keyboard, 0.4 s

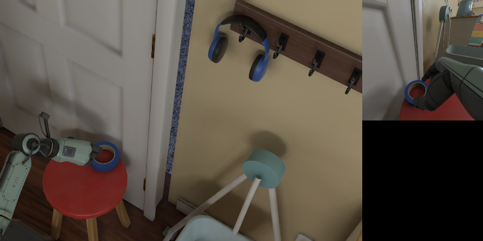R -183 1682 1074, 22 80 56, 95 -6 -30, 34, tips 19 19 149, 20 93 150, 8 52 90, -14 49 80. Camera 2243, 7 81 58, 100 -8 0

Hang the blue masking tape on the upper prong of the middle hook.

> a3 f45 w13 k1 q1
